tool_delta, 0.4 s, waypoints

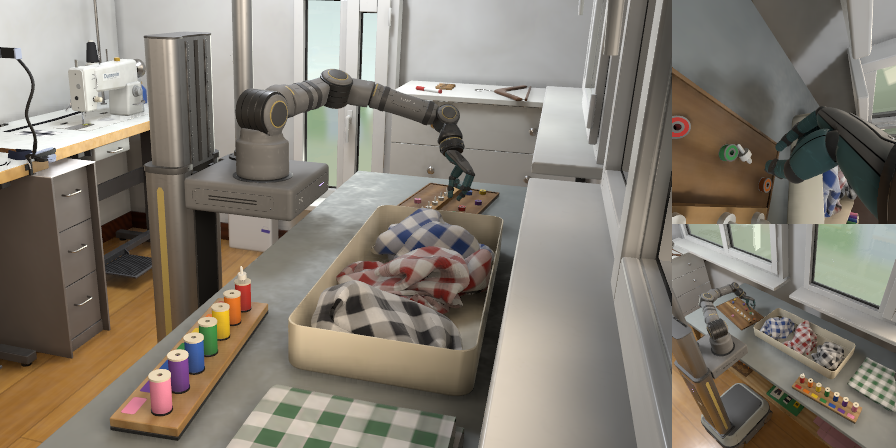R 324 506 1741, -30 92 -24, 62 0 -78, 8, tips 13 25 105, 13 53 106, 6 37 62. Base. Camera 580, 1 32 95, 100 -2 0

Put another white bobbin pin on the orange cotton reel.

R519500549500501500508t500495500i500506500m500500500 B500500500
